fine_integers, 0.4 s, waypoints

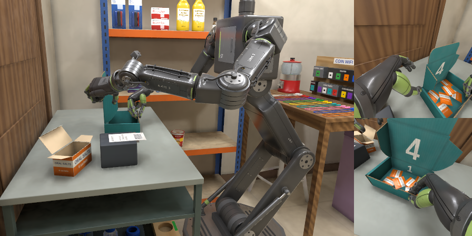R 464 -101 56, 1 45 -90, 100 -3 0, 0, tips 15 39 123, 23 51 126, 6 51 125, -10 43 56, -22 41 51. L 604 103 175, -2 -69 -73, -93 29 -24, 56, tips 15 -11 125, 24 -82 125, 6 -81 125, -10 -41 66, -21 -39 59. Base. Camera 594 1127 372, -24 -94 -26, -97 24 2
46443,-10101,5597,-19955,-19400,-4713,0,1486,3932,12329,2281,5137,12577,603,5113,12474,-987,4258,5607,-2212,4146,5101,60401,10314,17516,14279,-21421,8338,5577,1528,-1098,12454,2381,-8207,12531,582,-8143,12513,-971,-4051,6635,-2106,-3920,5941,0,0,0

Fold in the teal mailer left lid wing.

46508,-10393,6758,-20065,-19336,-4611,760,1478,3392,12375,2423,6005,12704,520,5702,12519,-994,4278,5588,-2169,4154,5132,54526,11260,16568,15515,-20963,7241,2519,1531,-2774,12461,2386,-6798,12536,581,-6728,12519,-973,-4049,6638,-2080,-3931,5944,10,-13,3
